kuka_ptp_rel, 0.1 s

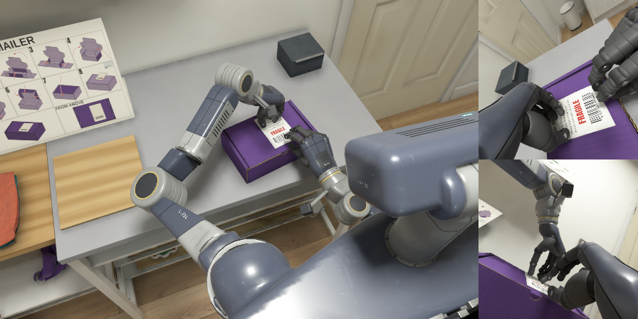R joints 79 29 -136 121 -74 -55 88, 451 -51 903, 87 16 -47, 47 4 88, 14, tips 15 32 125, 24 61 126, 6 61 125, -10 40 66, -21 39 60. L joints 16 76 -68 72 81 -74 -20, 544 -25 891, -1 5 -100, -34 94 5, 21, tips 15 -29 125, 21 -66 126, 5 -65 125, -12 -65 122, -27 -67 109. Torso joints 470. Base. Camera -72 270 1715, 53 -17 -83, -34 -94 -2

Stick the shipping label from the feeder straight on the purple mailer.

R: PTP_REL {A1 -0.55, A2 0.75, A3 5.52, A4 4.28, A5 11.32, A6 0.13, A7 -9.35}
R: GRIP(40.5)
R: SET_thumb({thumb_x 0.0, thumb_y -8.0, thumb_z 0.0})
R: SET_index({index_x 0.0, index_y 9.0, index_z 0.0})
R: SET_middle({middle_x 0.0, middle_y 9.0, middle_z 0.0})
L: PTP_REL {A1 0.23, A2 1.33, A3 -0.32, A4 0.45, A5 1.11, A6 -0.22, A7 0.71}
L: GRIP(22.5)
SET_torso({t1 1.3})
